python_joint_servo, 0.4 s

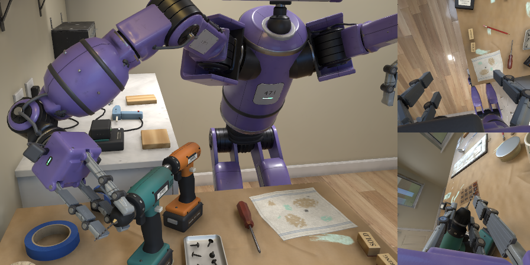R joints 141 52 139 77 102 95 -66, 671 -475 192, 67 59 -46, -7 -56 -82, 34. L joints 141 70 -82 95 -66 100 -122, 581 125 324, 0 0 -100, 0 -100 0, 128. Torso joints 357. Camera 1222 -433 545, -92 16 -36, 17 98 0
right.servo_j([2.462, 0.915, 2.419, 1.344, 1.774, 1.665, -1.144])
right.gripper.move(0.034)
left.servo_j([2.455, 1.218, -1.434, 1.664, -1.159, 1.739, -2.132])
left.gripper.move(0.128)
torso.move(0.357)

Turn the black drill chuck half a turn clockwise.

right.servo_j([2.386, 1.018, 2.557, 1.279, 1.817, 1.759, -1.136])
right.gripper.move(0.031)
